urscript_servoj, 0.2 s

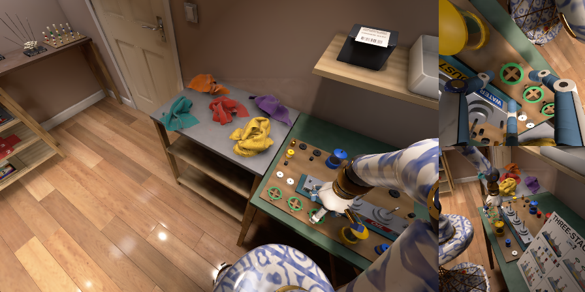R joints -26 11 -22 133 7 37 -105, 376 29 59, 0 0 -100, -24 97 0, 67, tips 0 -42 147, 36 21 147, -36 21 147. Torso joints 464. Base. Camera 4 192 682, 53 34 -78, 54 -84 0
servoj([-0.4541, 0.1926, -0.3875, 2.3233, 0.1158, 0.6461, -1.8378])
rq_move(134)
set_thumb([0.000, -0.042, 0.147])
set_index([0.036, 0.021, 0.147])
set_middle([-0.036, 0.021, 0.147])
set_torso([0.464])
set_base([0.000, 0.000, 0.0000])

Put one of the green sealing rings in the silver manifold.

servoj([-0.4444, 0.2187, -0.3787, 2.3297, 0.1340, 0.6160, -1.8537])
set_thumb([0.000, -0.043, 0.147])
set_base([0.000, 0.000, -0.0001])
